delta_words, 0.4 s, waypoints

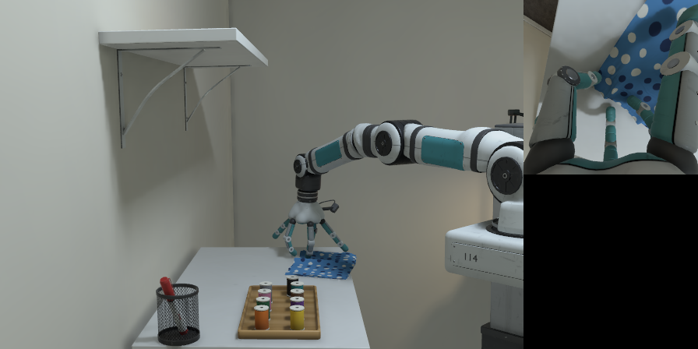R 119 442 1820, -5 100 9, -44 6 -90, 56, tips 0 -36 147, 111 -36 131, 22 30 146, -21 29 147, -112 -37 129. Camera 1410, 0 12 99, 100 2 0

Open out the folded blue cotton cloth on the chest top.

R right 6 up 25 near 17 tipaway 0 open 8t500497500i503499497m502503501r498503500l500500500
